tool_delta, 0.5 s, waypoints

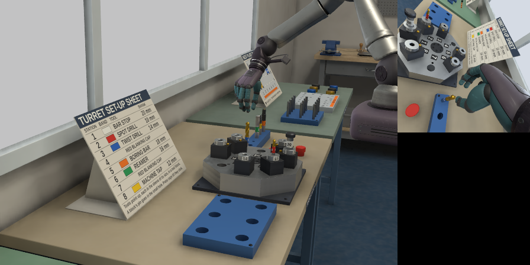R 191 399 1743, 1 100 -1, -64 0 -77, 28, tips 15 26 124, 24 68 126, 6 69 125, -10 40 66, -22 39 60. Base. Camera 590, 1 27 96, 100 -2 0

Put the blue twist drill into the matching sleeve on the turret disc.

R492495570500500500499t500500500i500500500m500500500r500499499l500500500
